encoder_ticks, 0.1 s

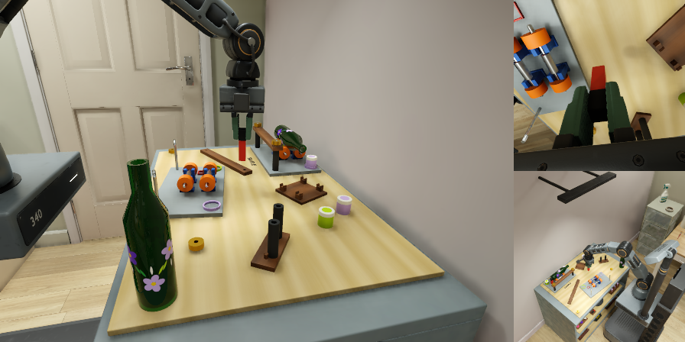R joints -11 35 89 0 56 -66, 557 97 158, -1 0 -100, 97 -23 -1, 17. Torso joints 411. Base. Camera 444 -528 317, 21 90 -37, 97 -22 1
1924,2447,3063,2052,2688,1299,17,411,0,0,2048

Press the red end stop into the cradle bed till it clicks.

1859,2417,3117,2055,2666,1345,9,411,0,0,2048
